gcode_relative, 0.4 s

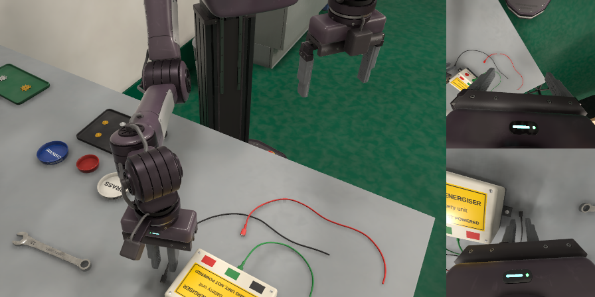R 604 -382 837, 7 -4 -100, -53 -85 0, 20. L 503 -29 1061, 0 0 -100, 0 100 0, 110. Camera 993 -419 1476, -67 25 -70, 35 94 0

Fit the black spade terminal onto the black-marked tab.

T1 G91 G1 X0.0 Y-0.1 Z-2.2
